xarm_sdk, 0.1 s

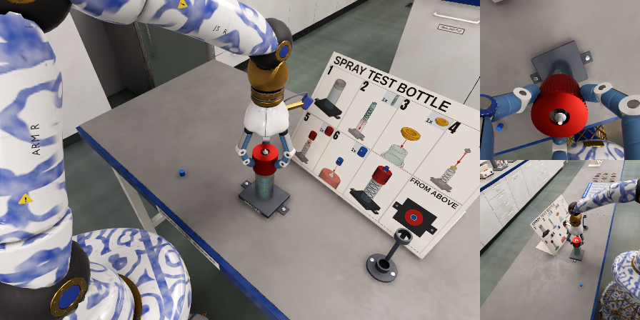R 475 115 148, 0 1 -100, -58 -81 -1, 50, tips 0 -33 146, 28 17 146, -29 16 147. Base. Camera 223 -264 593, 32 63 -71, 87 -49 -4
arm.set_servo_cartesian([475.2, 114.6, 148.2, -179.6, 0.4, -35.6])
arm.set_gripper_position(299)
arm.move_thumb(0.0, -33.1, 146.2)
arm.move_index(28.3, 16.6, 146.5)
arm.move_middle(-29.1, 16.1, 146.5)
base.move(0.0, 0.0, 0.0)

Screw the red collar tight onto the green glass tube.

arm.set_servo_cartesian([474.6, 113.9, 148.9, -180.1, 0.3, -61.6])
arm.set_gripper_position(212)
arm.move_thumb(0.0, -22.5, 142.9)
arm.move_index(12.8, 11.3, 141.6)
arm.move_middle(-14.2, 8.6, 141.2)
base.move(0.2, -0.1, 0.0)
